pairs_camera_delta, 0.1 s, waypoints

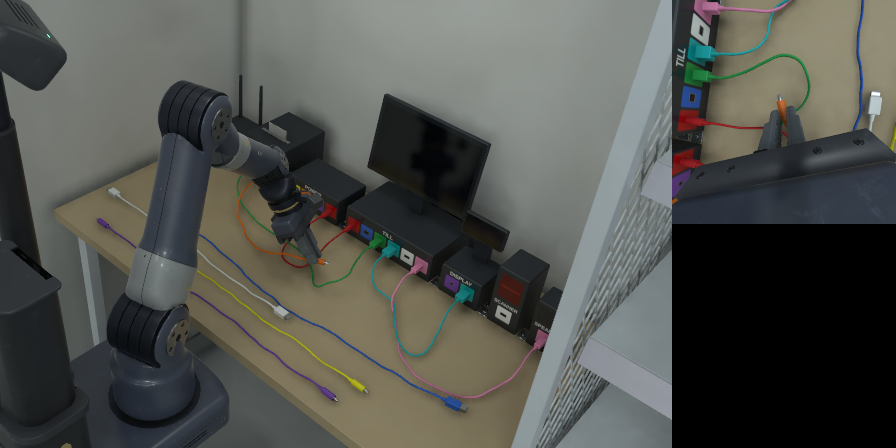R -47 66 1723, 40 81 43, -33 56 -76, 10. Base. Camera 1969, 8 -79 -61

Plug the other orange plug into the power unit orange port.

position x=-30 y=-69 z=+46 rotation rx=+2.4 ry=-25.7 rz=-15.2 grip=-10 | base forward=+0 left=+0 turn_left=+0.0
